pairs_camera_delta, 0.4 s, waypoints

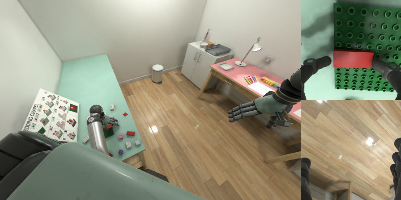R 447 92 449, 0 66 75, -94 -26 22, 126, tips 0 -75 145, 23 74 147, 0 74 147, -23 74 147. L -354 222 834, 0 66 75, -89 34 -29, 61, tips 0 42 139, 23 -81 144, 0 -37 139, -23 -82 143. Base. Head 20 49. Camera 799, 0 -66 -75

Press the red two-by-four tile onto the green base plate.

R: position x=+0 y=+0 z=+0 rotation rx=+0.1 ry=+0.0 rz=+0.0 | L: position x=+0 y=-4 z=-5 grip=-1 thumb thumb_x=+0 thumb_y=-1 thumb_z=+0 index index_x=+0 index_y=-19 index_z=-12 middle middle_x=+0 middle_y=-1 middle_z=+1 ring ring_x=+0 ring_y=-19 ring_z=-13 | base forward=+0 left=+0 turn_left=+0.0
